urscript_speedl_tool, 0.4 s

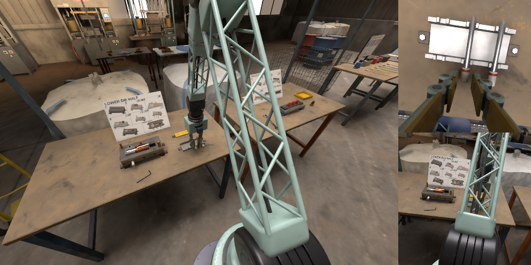R -19 720 662, 0 100 0, 90 0 44, 28. Base. Camera 775, 0 67 75, 100 0 0

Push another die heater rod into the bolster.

speedl(in_tool([0.002, -0.002, 0.024, 0.00, 0.00, 0.00]), a=5)
rq_move(214)
set_base([0.000, 0.000, 0.000])
